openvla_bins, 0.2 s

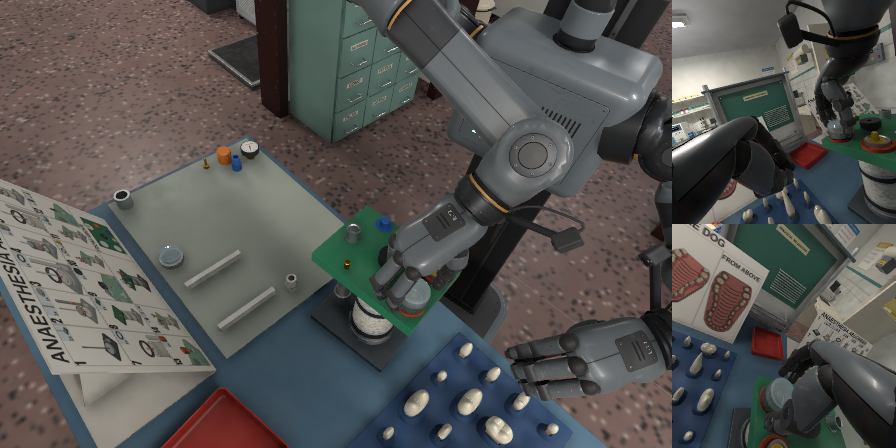R 105 86 560, -7 63 78, -92 26 -29, 53, tips 17 11 124, 27 81 125, 6 81 124, -13 40 64. L 224 163 519, -61 37 70, 74 -4 67, 0, tips 15 -38 123, 24 -49 124, 6 -50 124, -13 -51 121. Base. Camera 723, 7 -63 -77

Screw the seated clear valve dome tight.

128 127 128 133 79 67 140 128 128 128 128 128 128 128 128 128 128 128 129 128 128 128 128 128 128 0 128 128 128 128 128 128 128 128 128 128 128 128 128 128 128
